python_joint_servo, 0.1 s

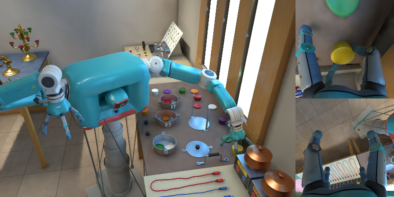R joints 92 86 -50 123 124 -107 -24, 316 -302 1162, 0 0 -100, 0 100 0, 126, tips 0 -73 123, 72 0 123, 0 72 123, -72 0 123. L joints 45 65 -49 77 -115 71 141, 536 500 816, 22 13 -97, -51 86 0, 49, tips 0 31 123, 90 0 113, 0 -31 122, -89 0 115. Torso joints 436. Base. Camera 1137 -385 1761, -73 41 -54, 51 86 -3
right.servo_j([1.601, 1.496, -0.865, 2.146, 2.156, -1.874, -0.416])
right.gripper.move(0.126)
right.move_thumb(0.000, -0.073, 0.123)
right.move_index(0.072, 0.000, 0.123)
right.move_middle(0.000, 0.072, 0.123)
right.move_ring(-0.072, 0.000, 0.123)
left.servo_j([0.779, 1.129, -0.847, 1.339, -2.002, 1.246, 2.461])
left.gripper.move(0.049)
left.move_thumb(0.000, 0.031, 0.123)
left.move_index(0.090, 0.000, 0.113)
left.move_middle(0.000, -0.031, 0.122)
left.move_ring(-0.089, 0.000, 0.115)
torso.move(0.436)
base.move(0.000, 0.000, 0.000)

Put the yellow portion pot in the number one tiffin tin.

left.servo_j([0.782, 1.138, -0.844, 1.354, -1.995, 1.253, 2.450])
left.gripper.move(0.034)
left.move_thumb(0.000, 0.018, 0.118)
left.move_index(0.084, 0.000, 0.117)
left.move_middle(0.000, -0.012, 0.116)
left.move_ring(-0.086, 0.000, 0.117)
